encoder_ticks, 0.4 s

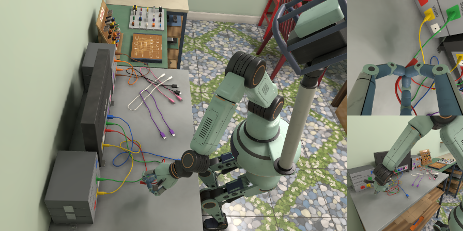R joints -46 25 108 106 -40 -6, 459 311 68, 61 -11 -78, 24 -92 32, 1, tips 0 -7 133, 6 4 130, -8 7 133. Torso joints 171. Base. Camera 481 931 1123, -9 -68 -73, -100 4 9
1525,2337,3276,3250,1593,1979,1,0,-7,133,6,4,130,-8,7,133,171,0,0,2048

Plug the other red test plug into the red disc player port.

1525,2467,3123,3162,1627,1959,0,0,3,126,-1,0,125,3,-1,124,171,0,0,2048
